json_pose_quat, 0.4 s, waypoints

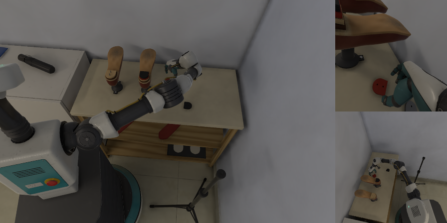R 485 -602 49, -2 8 -100, 93 37 1, 43, tips 15 7 124, 15 86 125, 6 44 74, -9 40 66, -22 39 59. Base. Camera -312 -372 922, 53 -15 -84, -23 -97 3
{"arm": {"position": [0.485, -0.602, 0.049], "rotation": [0.033, -0.562, -0.826, -0.026], "gripper": 0.043, "thumb": [0.015, 0.007, 0.124], "index": [0.015, 0.086, 0.125], "middle": [0.006, 0.044, 0.074], "ring": [-0.009, 0.040, 0.066], "little": [-0.022, 0.039, 0.059]}, "base": [0.000, 0.000, 0.000]}

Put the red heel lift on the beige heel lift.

{"arm": {"position": [0.479, -0.590, 0.012], "rotation": [0.034, -0.562, -0.826, -0.027], "thumb": [0.015, 0.006, 0.124], "index": [0.015, 0.085, 0.125]}}
